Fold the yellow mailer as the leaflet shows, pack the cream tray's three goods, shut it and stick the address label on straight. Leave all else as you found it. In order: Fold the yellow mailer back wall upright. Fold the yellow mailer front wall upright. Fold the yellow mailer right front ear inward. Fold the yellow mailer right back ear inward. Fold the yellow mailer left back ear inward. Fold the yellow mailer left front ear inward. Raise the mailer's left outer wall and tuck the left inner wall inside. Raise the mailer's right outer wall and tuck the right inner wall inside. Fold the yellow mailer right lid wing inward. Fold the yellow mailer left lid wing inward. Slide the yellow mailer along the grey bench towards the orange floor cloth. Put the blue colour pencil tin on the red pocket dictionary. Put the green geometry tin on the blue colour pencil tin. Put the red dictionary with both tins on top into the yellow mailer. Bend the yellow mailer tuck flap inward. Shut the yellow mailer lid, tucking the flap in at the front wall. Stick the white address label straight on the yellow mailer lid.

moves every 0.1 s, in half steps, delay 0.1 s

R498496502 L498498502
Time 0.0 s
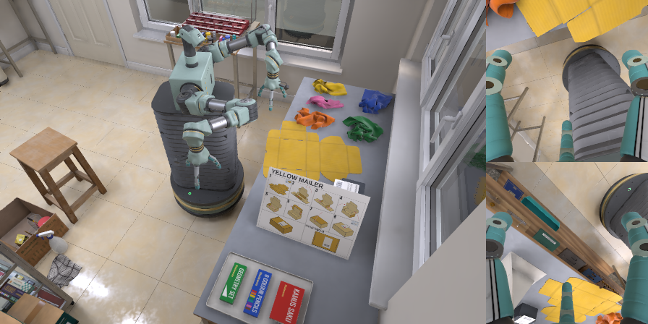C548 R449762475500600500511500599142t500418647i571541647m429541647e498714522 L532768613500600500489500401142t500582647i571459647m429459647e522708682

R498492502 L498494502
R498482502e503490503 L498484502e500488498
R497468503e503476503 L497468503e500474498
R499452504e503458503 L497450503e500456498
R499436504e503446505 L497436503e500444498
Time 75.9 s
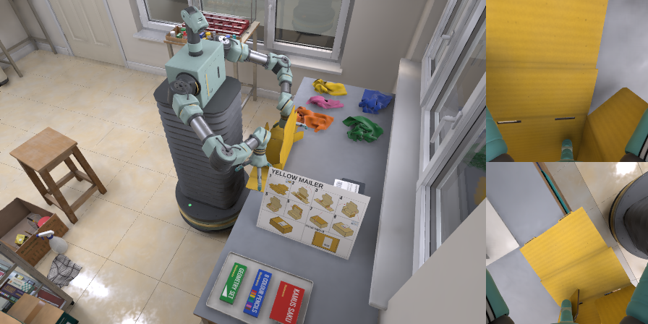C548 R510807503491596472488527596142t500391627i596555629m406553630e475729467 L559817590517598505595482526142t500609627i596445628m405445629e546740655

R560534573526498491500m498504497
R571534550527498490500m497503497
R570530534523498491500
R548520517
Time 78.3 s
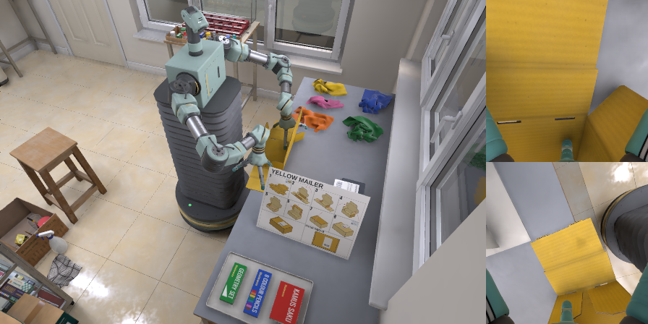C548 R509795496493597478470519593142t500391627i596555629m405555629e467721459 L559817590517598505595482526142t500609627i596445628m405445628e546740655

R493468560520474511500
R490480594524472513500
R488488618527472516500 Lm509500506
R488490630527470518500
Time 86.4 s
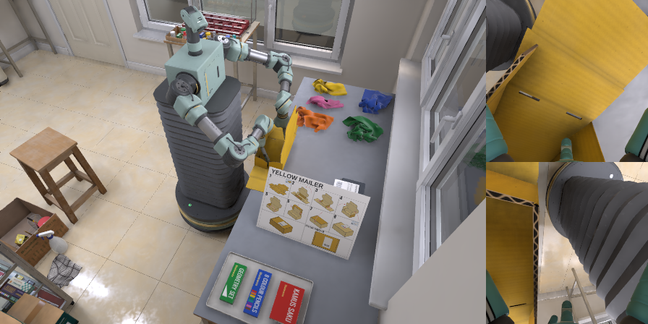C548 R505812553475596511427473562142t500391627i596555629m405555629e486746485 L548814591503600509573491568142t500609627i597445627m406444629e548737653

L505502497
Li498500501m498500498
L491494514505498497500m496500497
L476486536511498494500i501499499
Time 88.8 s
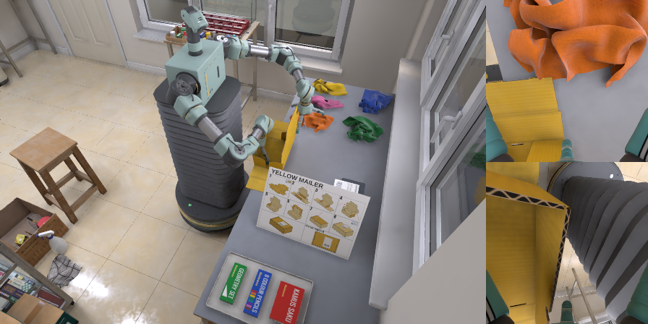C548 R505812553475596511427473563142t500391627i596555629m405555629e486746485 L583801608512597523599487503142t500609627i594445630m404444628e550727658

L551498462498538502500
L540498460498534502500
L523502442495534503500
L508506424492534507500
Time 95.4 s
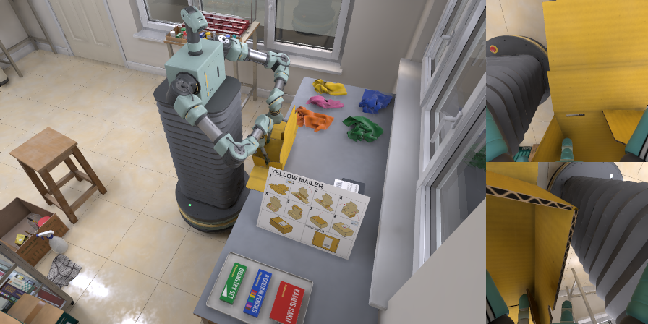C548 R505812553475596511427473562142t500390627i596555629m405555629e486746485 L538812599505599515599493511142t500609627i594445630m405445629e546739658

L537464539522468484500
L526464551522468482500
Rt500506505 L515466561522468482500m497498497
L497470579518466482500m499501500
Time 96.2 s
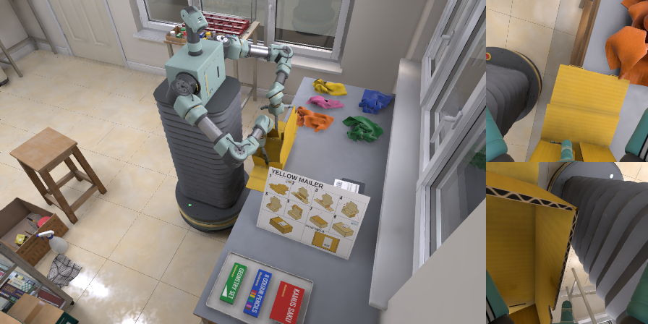C548 R505812553475596511426473562142t500391627i596555629m405555629e486746485 L542803618513593534588473539142t500609627i594445630m404444628e549728663

L476526534461488512500
L477526532461488512500
Rt500506505 L477526530461488512500
L476524525463488510500
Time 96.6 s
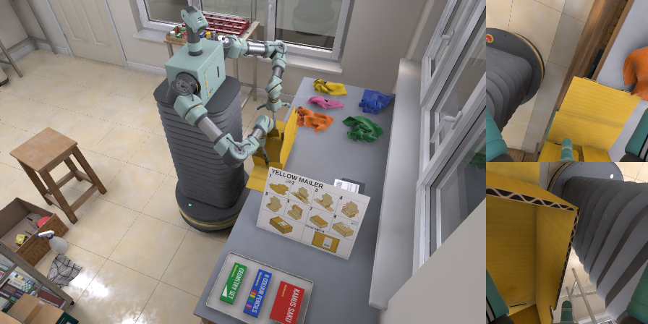C548 R505812553475596511427474562142t500391627i596555629m405555629e486746485 L538807624506598517586486549142t500609627i594445630m405445629e541731680

L479520520465490509500
Rt500506505 L485514513476492505500
hold
L498502500494498501500
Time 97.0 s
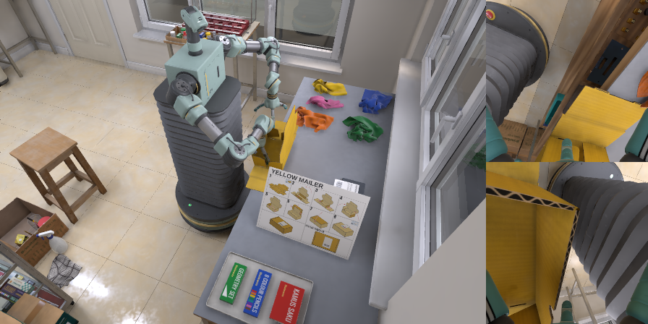C548 R505812553475596511427473563142t500391627i596555629m405555629e486746485 L534811627501600499583500556142t500609627i594445630m405445629e531732694

hold
hold
hold
L499472494508492502500
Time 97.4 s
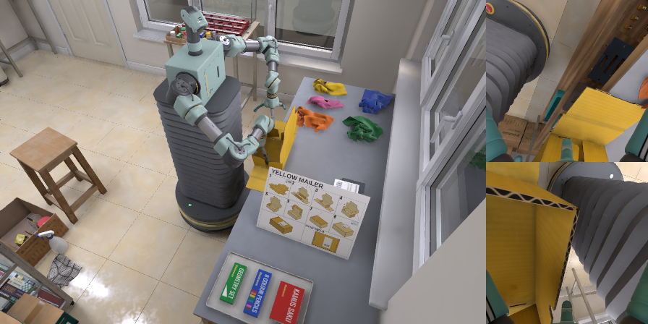C548 R505812553475596511427473562142t500391627i596555629m405555629e486746485 L534812627501600496583501556142t500609627i594445630m405445629e530732696

L501444488514484503500
L503418476520476502500
L507412469524472503500
L515424450522472503500
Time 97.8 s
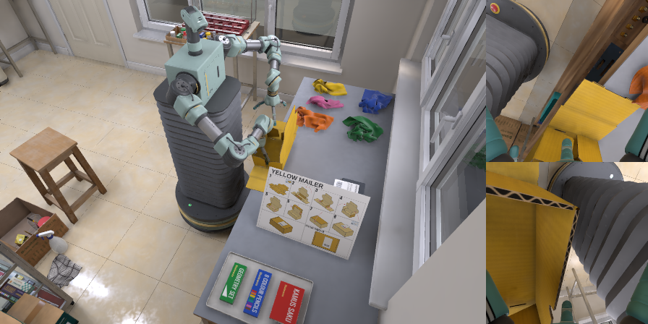C548 R505812553475596511427473563142t500391627i596555629m405555629e486746485 L534804625500600503578499563142t500609627i594445630m405445629e533730693

L525442434518474504500
L536462410514476503500
L546476391511478505500
L550484382511480505500
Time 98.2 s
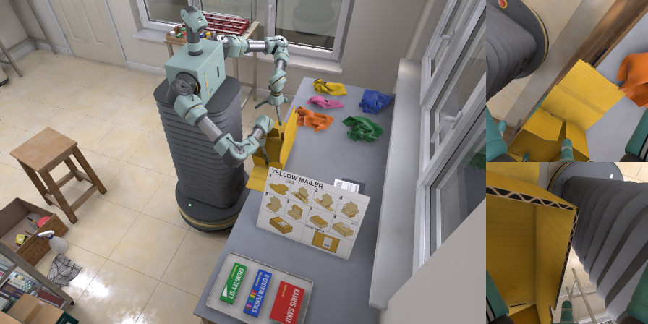C548 R505812553475596511427473563142t500391627i596555629m405555629e486746485 L538795615497599512568494573142t500609627i594445630m405445629e543724679

L552488386510484502500
L546496410506488501500
L541502435
L535504461500498500500
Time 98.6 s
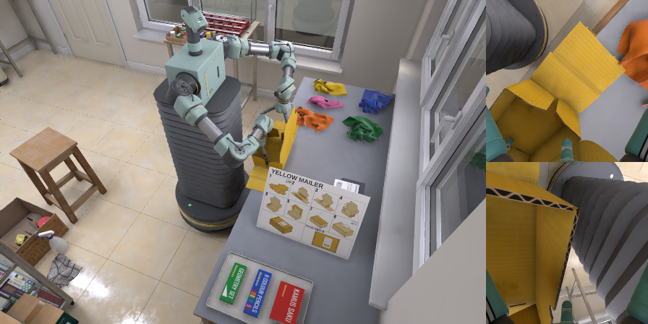C548 R505812553475596511426473562142t500391627i596555629m405555629e486746485 L546794599494598516562491578142t500609627i594445630m405445629e551722660

L529500478
L503494503500500500500e499502504
L473490531e495498534
L449496567494506499500e481508578
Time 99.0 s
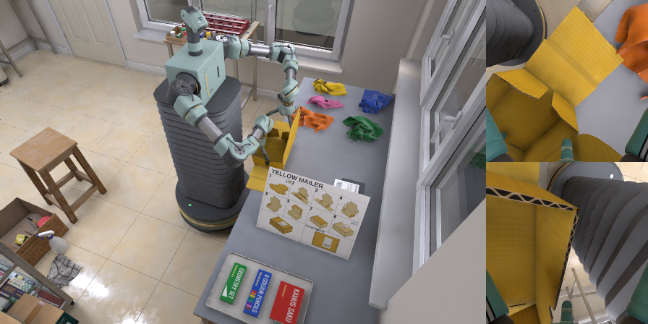C548 R505812553475596511426473562142t500391627i596555629m405555629e486746485 L549794596493598516561491579142t500609627i594445630m405445629e552722655

L438508595487512495500
L437520617477520493500
L440528626471524492500
L445534619469526491500
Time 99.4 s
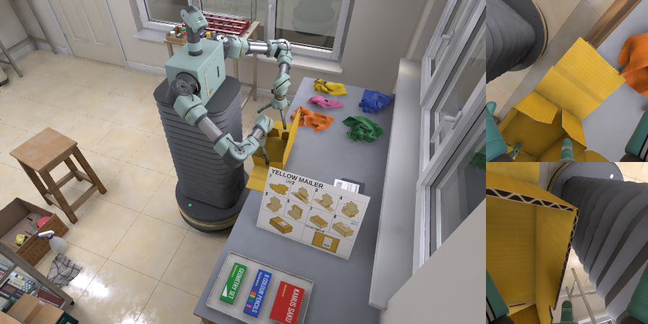C548 R505812553475596511426473562142t500391627i596555629m405555629e486746485 L540795610497600509566495575142t500609627i594445630m405445629e547724670

L448544605471524492500
L450564587471522494500
L452582571473520494500
L460580553477518495500
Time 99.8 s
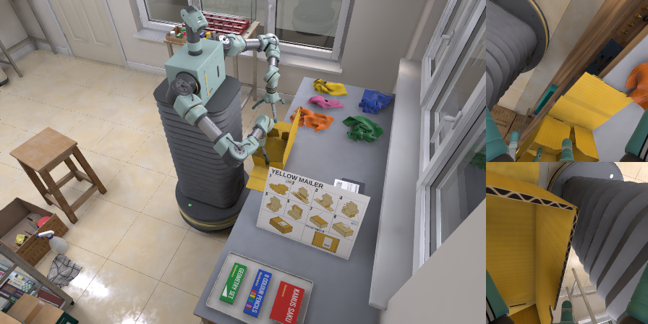C548 R505812553475596511427473563142t500391627i596555629m405555629e486746485 L532803626501600493575504566142t500609627i594445630m405445629e531728696

Rt500506506 L469564538482514496500
L481540522488508497500
hold
hold
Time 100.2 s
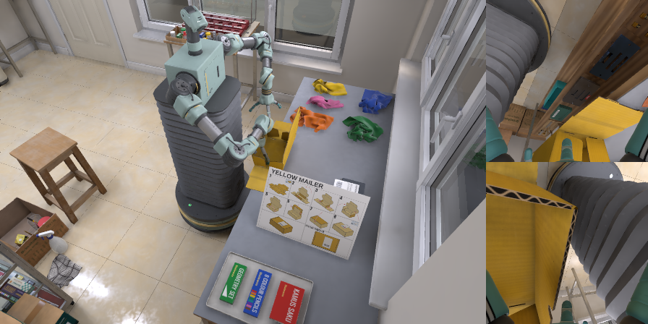C548 R505812553474596511427473562142t500390627i596555629m405555629e486746485 L527813632503599483580508560142t500609627i594445630m405445629e520730706

Rt500508506
hold
hold
Rt500508506 L500498498
hold
L501498496
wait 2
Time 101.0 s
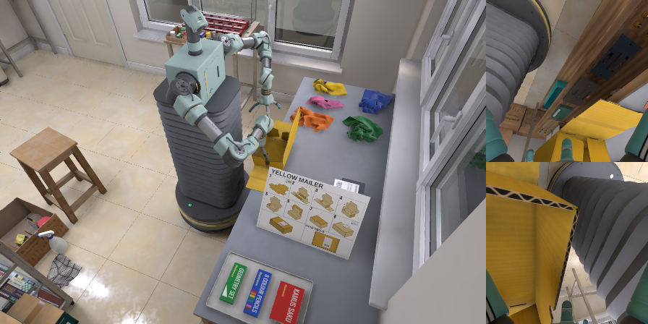C548 R505812553475596511427474563142t500391627i596555629m405555629e486746485 L527814632503598483580508560142t500609627i594445630m405445629e519730707

hold
R497520503514500521500 L491498494494498499500t500495504i496503503m504503503
R500520508514508521500 L483500494486498499500t500488510i489507508m511507508
R505522513514514519500 L484514497480494498500t500488510i489507508m511507508
R507522516516516520500 L492534500478490497500t500488509i490506508m511506508
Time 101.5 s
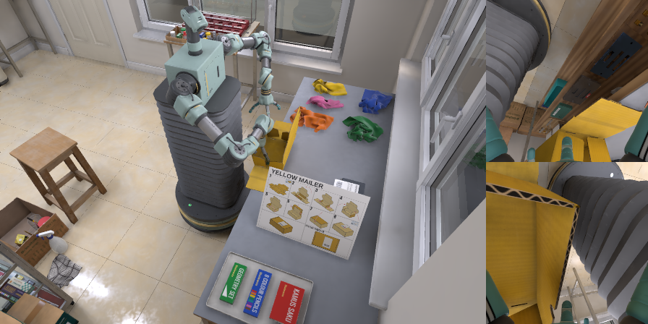C548 R505812553475596512428473564142t500391627i596555629m405555629e486746486 L526814631503598480579510560142t500604631i590448633m409448632e519730707

R507522516516518520500 L493568492477480495500t500496502i496502502m505502502
R509520514516518520500e489530512 L489596485473470492500t500488506i485509508m516509508
R511522515516520520500 L483610476473466492500t500500501i499501501m501501501
R511522515516520520500 L479608473473466492500t500492504i486508507m512507507
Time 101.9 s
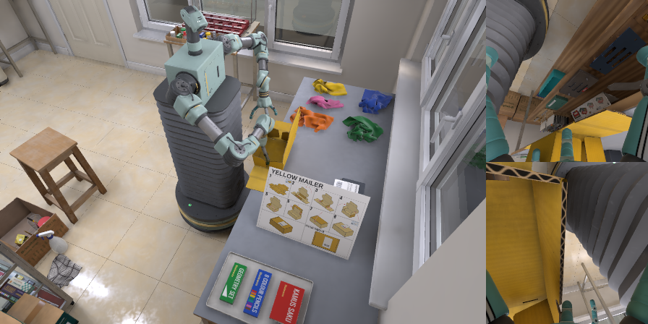C548 R508812556477596515436473572142t500391627i596555629m405555629e487746487 L525822630508595469574515565142t500592639i579454640m421454639e514733710

L488586471477472493500t500503499i505497498m495497499
R499522504517504518500 L501560467483478494500
L524532458487484495500t500504499
L542510450491488496500i503498498
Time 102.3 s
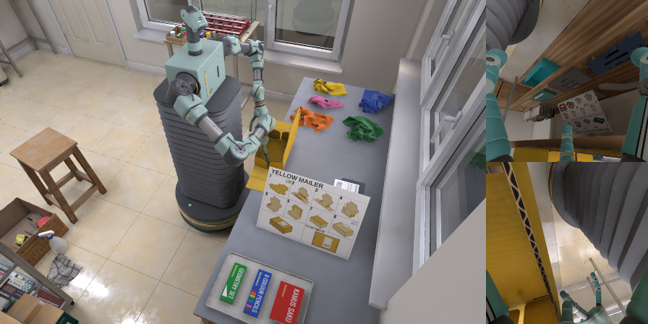C548 R510812558479596517444474578142t500391627i596555629m405555629e487747488 L523837626517589459563522574142t500591641i576456642m423455642e509745708

Rm498500499 L541488454493492496500
L530466468495496497500
L513434488498498500500
L503404503505500503500
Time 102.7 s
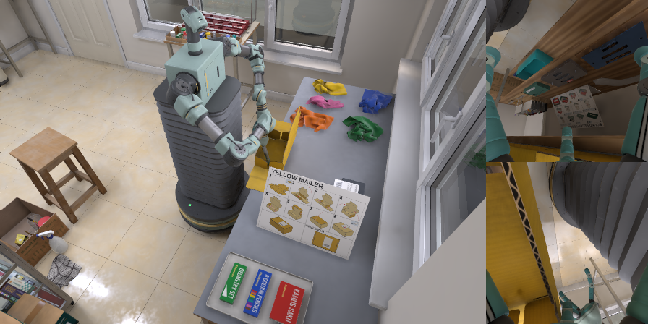C548 R510812558479596517444474578142t500391627i596555629m404556628e487747488 L529837619521587456560524576142t500592641i579454641m421454641e510749704

L504380509519504508500
Rm500498501 L504370509530510513500
Rm501498501 L509380504532518513500m498499498
R490520498518496518500 L515400497530524511500m497499497
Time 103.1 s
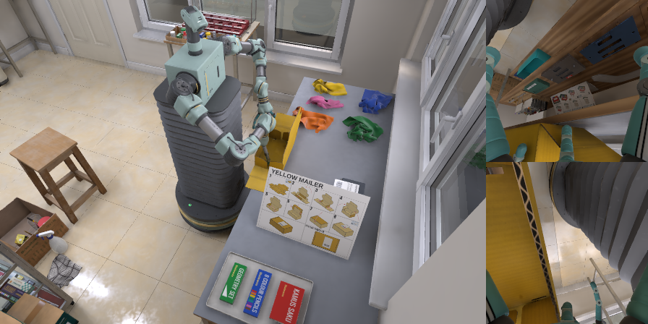C548 R510812558479596517444474578142t500391627i596555629m403556627e487747488 L530821620518590461560521577142t500592641i579454641m422455642e514740707

Rt500508507 L522422484525534508500
L533436472520542504500
Rt500509507 L539444461518548504500m496498498
L544446458516550501500
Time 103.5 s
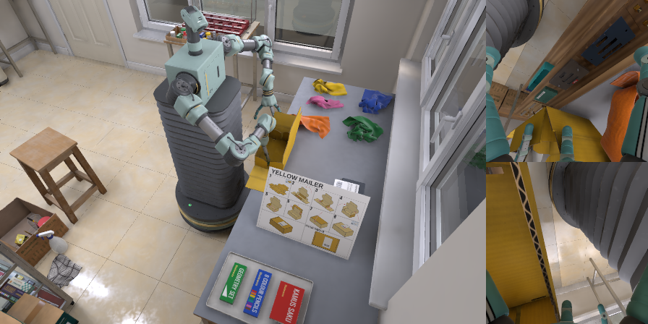C548 R510812558478596517444473578142t500390627i596555629m405554629e487747488 L533808620509596473570513570142t500592641i580454641m422455641e523734703

L543448454516550501500
Rm499501499 L544448450516550501500m497497498
L543446446518550502500m497497498
Rt500510507 L543448442518550500500
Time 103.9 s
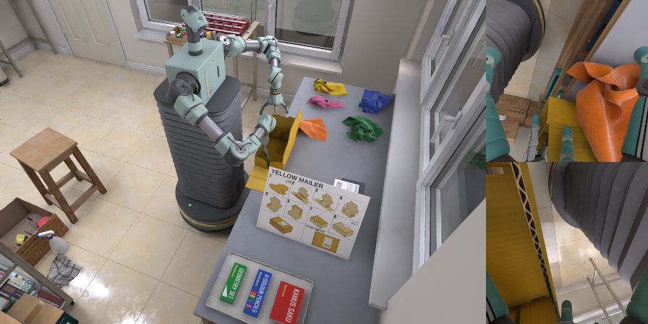C548 R510812558478596517444474578142t500390627i596555629m405554629e487747488 L540800614502598480586509550142t500592641i579454641m421455641e532731694

L545448436517548498500
Rm499500499 L544454430517546498500
L532464419519534496500m495497497
L517480414522522493500
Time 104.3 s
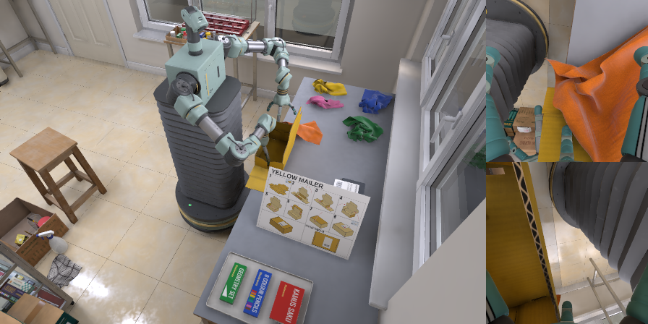C548 R510812558478596517444474578142t500391627i596555629m404555628e487747488 L547792605498599489596505526142t500592641i579454641m423455642e542727680

L502502415527510490500m492496496
L494524423529502488500m492497496
L492546441529498488500m494498496
L494562462529498488500
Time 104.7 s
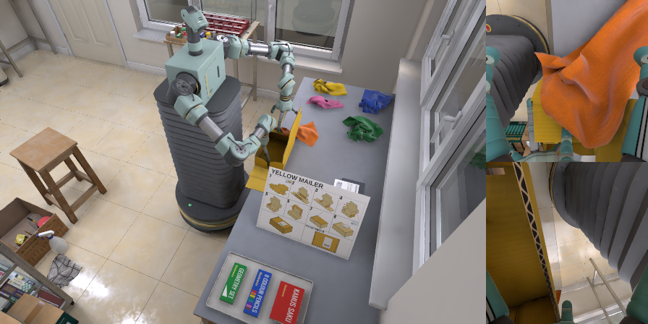C548 R510812558479596517444474578142t500391627i596555629m405555629e487747488 L549791593501600502599499517142t500592641i579454641m419452640e550725661

L500568490534498487500m498500499
Rm498501498 L505566513538498486500m500501500
L510550529540492484500m501502501
L511534535540484486500m503502502
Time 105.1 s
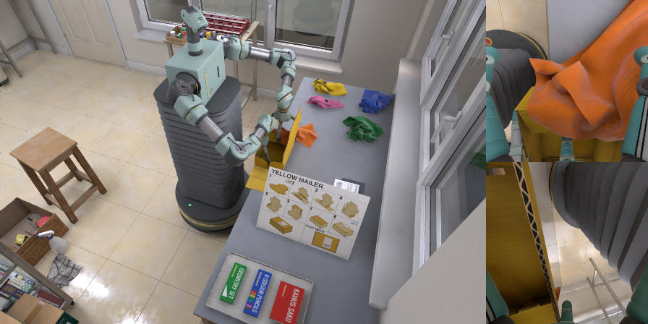C548 R510812558479596517443474578142t500391627i596555629m405555629e487747488 L549801590507598519598490517142t500592641i579454641m415451637e551728647

L511516541533482489500m504503503
L511504545524482493500m505504504
L511492545515488495500m506504504
L513486542m508506506
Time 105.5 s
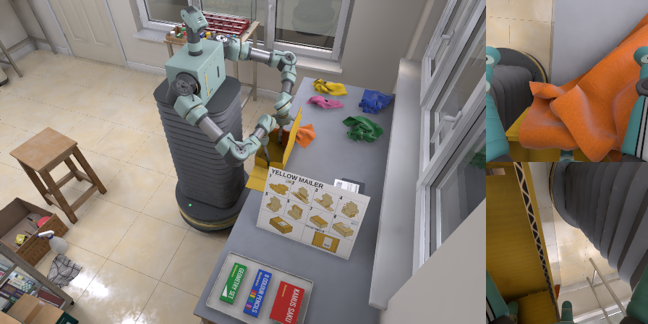C548 R510812558479596517443474578142t500391627i596555629m405555629e487747488 L550804596510593536596481522142t500592641i579454641m414450636e552726640

L513490536507498497500m512510509
L512494527m518513513
Rm499501499 L510506521m522516516
Rt500508507 L509516516m526518517
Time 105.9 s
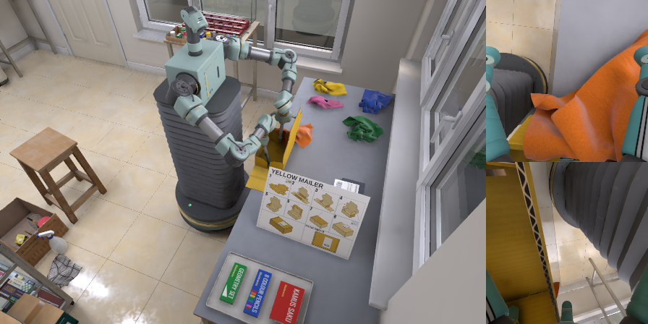C548 R510812558479596517443473577142t500392627i596555629m404555629e487747488 L551803600510591540595480523142t500592641i579454641m406445630e553724642

Rm501500500 L509524516m530520519
Rm501499501 L509528516m533522519
L508526518m535524520
L508524518m538526520
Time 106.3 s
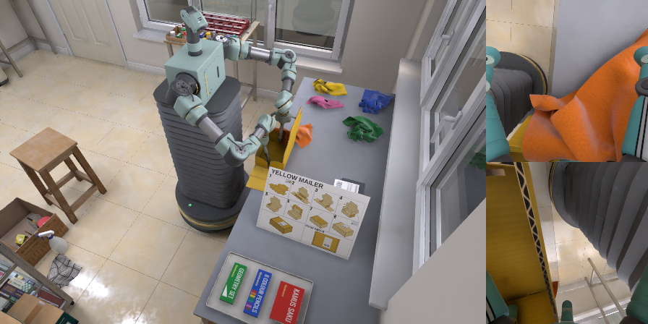C548 R510812558478596517442473577142t500391627i596555629m406555629e487747488 L551804600510592537595480523142t500592641i579454641m407446630e552726644

Lm540527520
Lm542529520
Lm544530520
Lm547532520
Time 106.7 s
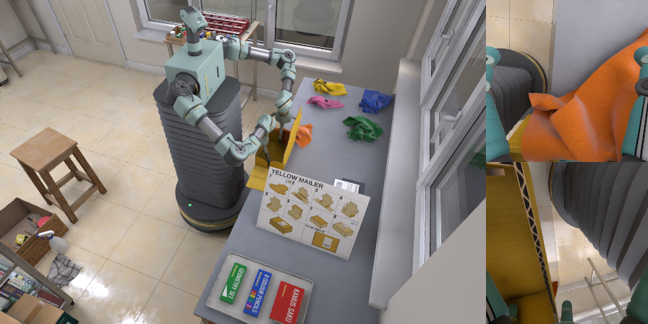C548 R510812558478596518442473577142t500391627i596555629m405555629e487747488 L551805600509593534596482523142t500592641i579454641m409447632e552727645

Lm547532519
hold
Rt500510507 Lm546532518
hold
